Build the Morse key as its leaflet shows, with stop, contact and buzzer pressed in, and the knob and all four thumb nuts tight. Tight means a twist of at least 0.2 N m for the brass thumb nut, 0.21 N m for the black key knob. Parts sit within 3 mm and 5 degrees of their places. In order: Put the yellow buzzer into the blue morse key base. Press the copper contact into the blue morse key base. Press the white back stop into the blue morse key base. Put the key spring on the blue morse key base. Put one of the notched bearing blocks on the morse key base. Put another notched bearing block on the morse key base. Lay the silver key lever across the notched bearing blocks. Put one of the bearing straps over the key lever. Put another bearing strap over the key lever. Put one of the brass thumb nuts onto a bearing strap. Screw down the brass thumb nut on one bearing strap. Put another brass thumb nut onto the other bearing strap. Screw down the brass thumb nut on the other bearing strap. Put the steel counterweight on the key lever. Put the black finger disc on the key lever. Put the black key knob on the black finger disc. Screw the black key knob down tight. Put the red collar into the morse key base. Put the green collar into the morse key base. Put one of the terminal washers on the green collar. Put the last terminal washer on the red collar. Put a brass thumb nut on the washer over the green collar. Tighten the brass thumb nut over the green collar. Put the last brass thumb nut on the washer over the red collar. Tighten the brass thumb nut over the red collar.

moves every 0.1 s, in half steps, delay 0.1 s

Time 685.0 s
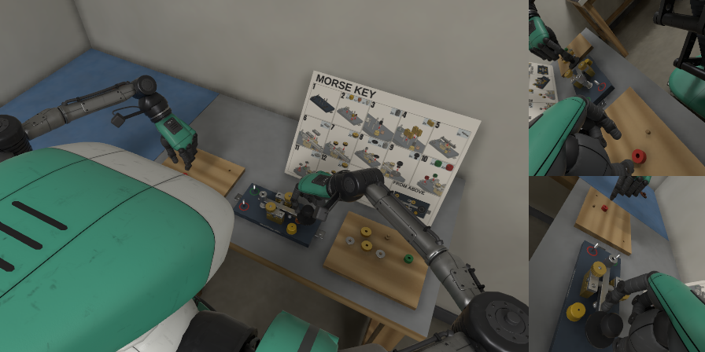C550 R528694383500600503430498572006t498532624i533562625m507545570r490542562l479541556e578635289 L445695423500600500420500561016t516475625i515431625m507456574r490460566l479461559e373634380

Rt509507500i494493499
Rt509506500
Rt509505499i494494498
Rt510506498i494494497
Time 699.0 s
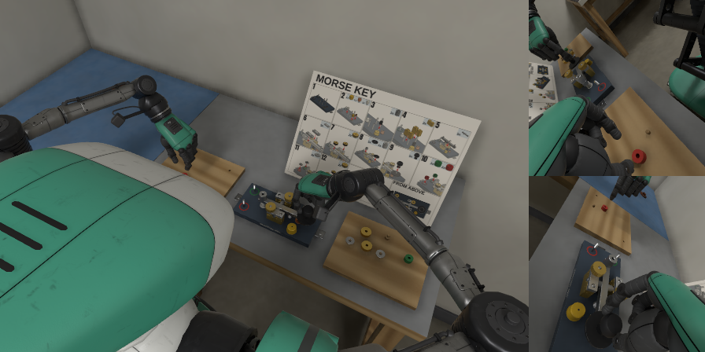C550 R528694383500600503430498572004t501533624i529561625m507545570r490542562l479541556e578635289 L445695423500600500420500561016t516475625i515431625m507456574r490460566l479461559e373634380

Rt512505498i492494497
Rt513507498i492494497
Rt513508497i493493497
Rt512509497i494492497
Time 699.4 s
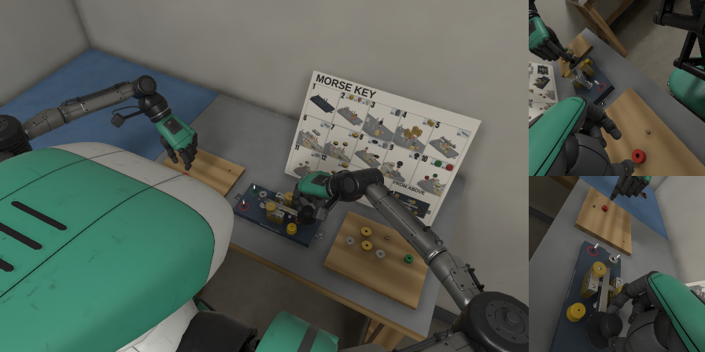C550 R528694383500600503430498572011t507529624i521565626m507545570r490542562l479541556e578635289 L445695423500600500420500561016t516475625i515431625m507456574r490460566l479461559e373634380

Rt511510498
Rt508499500i497501500
Rt507496500i498504500
Rt506496500i499505500
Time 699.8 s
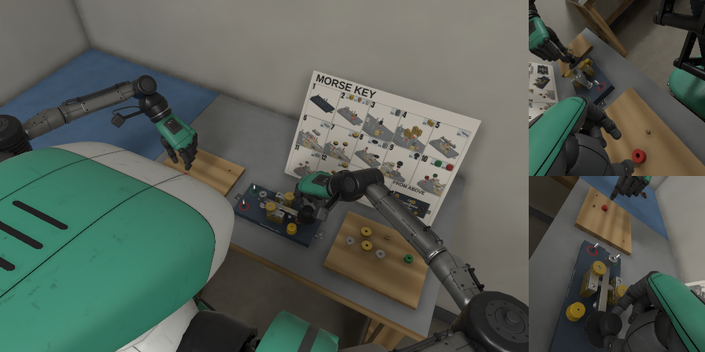C550 R528694383500600503430498572015t514526624i515567625m507545570r490542562l479541556e578635289 L445695423500600500420500561016t516475625i515431625m507456574r490460566l479461559e373634380

Rt497498500i503503500
Rt489501500i511500500
Rt483505500i516495500
Rt485508500i515492500
